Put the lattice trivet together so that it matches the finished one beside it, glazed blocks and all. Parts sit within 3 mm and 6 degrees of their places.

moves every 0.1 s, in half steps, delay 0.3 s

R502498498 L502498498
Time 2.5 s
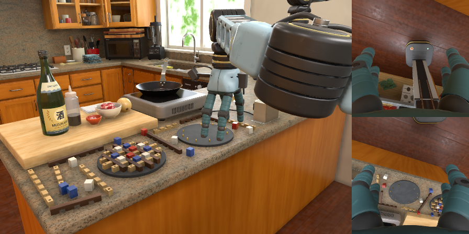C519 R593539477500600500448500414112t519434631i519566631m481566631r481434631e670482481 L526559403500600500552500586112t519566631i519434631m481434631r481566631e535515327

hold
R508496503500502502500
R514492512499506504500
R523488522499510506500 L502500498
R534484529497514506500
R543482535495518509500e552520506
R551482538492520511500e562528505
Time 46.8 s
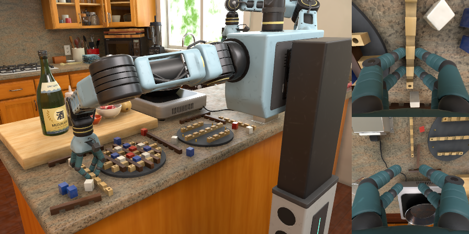C519 R561539574500600500424500436028t519478632i519522631m481522631r481478631e636494563 L426615448501600500424501435012t519514631i519486631m481486631r481514631e468530391

L504474501t500489495i500518491m500519490r500480490
L511444510500504500500i500519490m500520489r500479489
L525420520500510500500t500488495i500520490
L552414546500522500500r500478489
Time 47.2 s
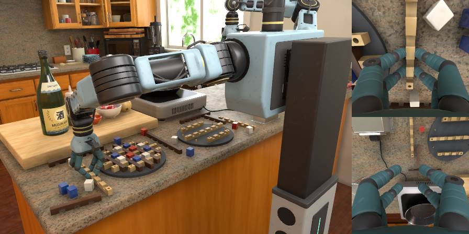C519 R561539574500600500424500436028t519478632i519522631m481522631r481478631e636494563 L426614448501600500424501435008t519512630i519488630m481487630r481512630e468530391

L578424572500534500500
L598444591498542500500
L608460601498546500500
L612472604500548500500
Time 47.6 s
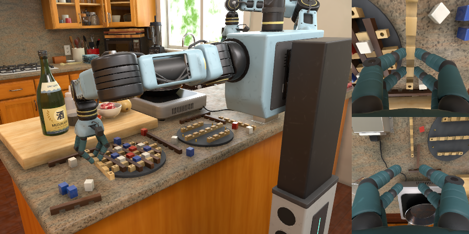C519 R561539574500600500424500436028t519478632i519522631m481522631r481478631e636494563 L432601453500600500419501441008t519512630i519488630m481487630r481512630e469528389

L614476604500550498500
L614482604500550498500
L614484604500550498500e455522600
L614490604500548498500
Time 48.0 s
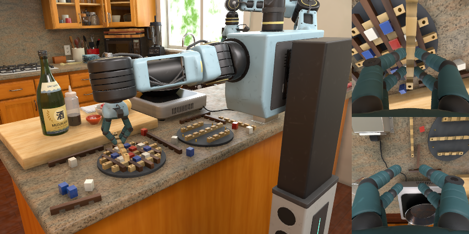C519 R561539574500600500424500436028t519478632i519522631m481522631r481478631e636494563 L447595468500600499408499461008t519512630i519488630m481487630r481512630e465530395

L614494604500548498500
L614500604500548498500
L614504604502550498500
L614510604502548498500e502522648
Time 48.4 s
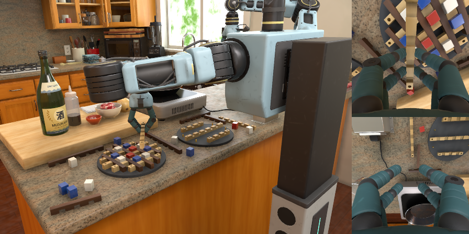C519 R561539574500600500424500436028t519478632i519522631m481522631r481478631e636494563 L469592488500600499400500494008t519512630i519488630m481487630r481512630e458534411

L614514604502548500500
L612520604502548500500
L612524604502548498500
L610528601502548498500
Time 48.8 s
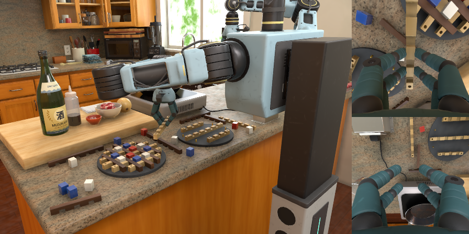C519 R561539574500600500424500436028t519478632i519522631m481522631r481478631e636494563 L489593507500600499403500523008t519512630i519488630m481487630r481512630e455539435

L610530601502548498500
L610530601502548498500
L607532597502546498500
L587536580502538498500
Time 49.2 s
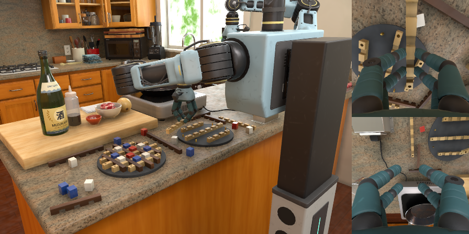C519 R561539575500600500424500436028t519478632i519522631m481522631r481478631e636494563 L508597525500600498413501550008t519512630i519488630m481487630r481512630e462542461

L564540558502528500500
L534530531504516501500
hold
L500504500
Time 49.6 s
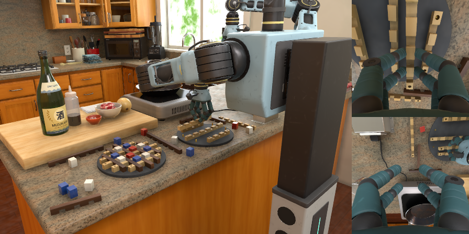C519 R561539575500600500424500436028t519478632i519522631m481522631r481478631e636494563 L526603541500600498429502571008t519512630i519488630m481487630r481512630e477545480

hold
L500500498
hold
L500504498500498500500
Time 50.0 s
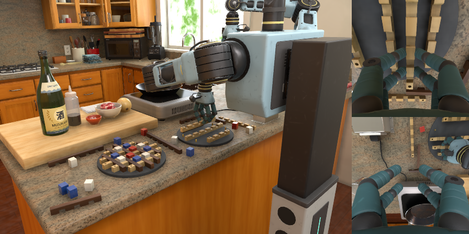C519 R561539574500600500424500436028t519478632i519522631m481522631r481478631e636494563 L529606544500600499433500574008t519512630i519488630m481487630r481512630e482546484

L496506497
L496510497500498500500
L498512498
L501514496
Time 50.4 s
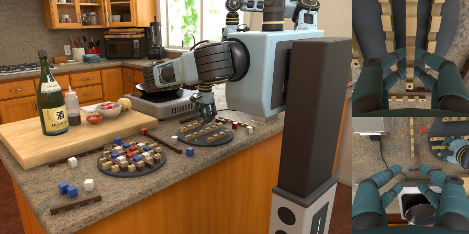C519 R561539575500600500424500436028t519478632i519522631m481522631r481478631e636494563 L529607544500600499433500574008t519512630i519488630m481487630r481512630e482546484

L501512496
L501512496
L500512498
L500514498
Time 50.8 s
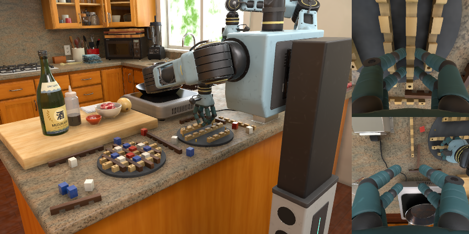C519 R561539575500600500424500436028t519478632i519522631m481522631r481478631e636494563 L528609544500600499432500573008t519512630i519488630m481487630r481512630e482547484

L500514498
L500512498
L500508498
hold
